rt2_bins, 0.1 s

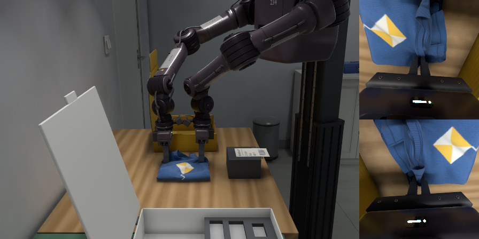R 510 -71 25, 0 8 -100, 34 94 7, 9. L 387 -25 30, 6 8 -100, -34 -93 -9, 6. Base. Camera 813 1104 554, -28 -91 -29, -95 30 -3

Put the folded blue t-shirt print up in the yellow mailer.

0 128 128 128 128 128 128 244 128 127 128 128 128 128 148 128 128 128
